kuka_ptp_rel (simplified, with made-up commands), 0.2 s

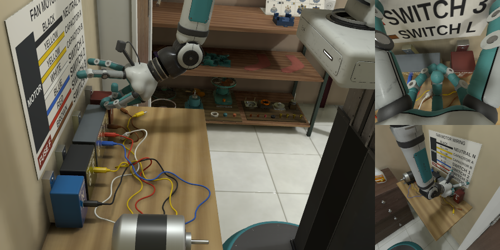R joints 0 52 120 -9 -49 157, 670 37 103, 83 13 -54, -42 -49 -76, 81, tips 0 -119 127, 112 -36 129, 4 5 141, 12 -17 93, -7 -2 143. Torso joints 863. Base. Camera 492 847 556, -4 -85 -53, -100 1 7

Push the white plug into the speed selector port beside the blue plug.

PTP_REL {A1 -2.61, A2 -2.80, A3 2.91, A4 6.64, A5 1.59, A6 -2.12}
GRIP(79.3)
